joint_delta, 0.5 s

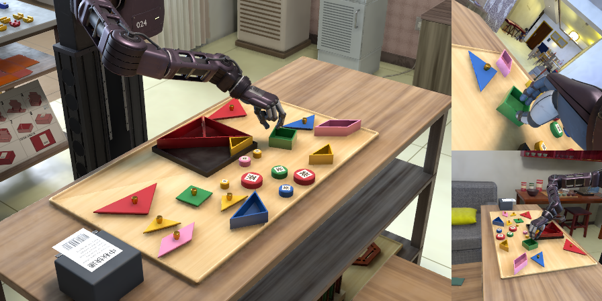R joints 82 32 -108 103 20 -51 86, 564 -14 59, 26 9 -96, 91 33 27, 18, tips 12 24 104, 20 55 105, 6 55 105, -8 34 55, -18 33 50. Torso joints 617. Base. Camera 1380 -1232 838, -54 67 -51, 79 62 -1

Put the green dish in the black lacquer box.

R477496503487474503509492t500504500i500495500m500495500r500500500l500500500 B500500500
